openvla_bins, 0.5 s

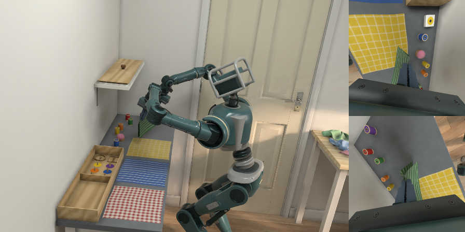R -123 -47 2252, -38 81 45, 84 50 -19, 2. L -193 12 2085, -38 81 45, -85 -50 18, 2. Base. Camera 1752, 9 -93 -36

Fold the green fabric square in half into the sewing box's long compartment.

124 140 90 133 139 150 0 113 137 95 135 139 150 11 128 128 128
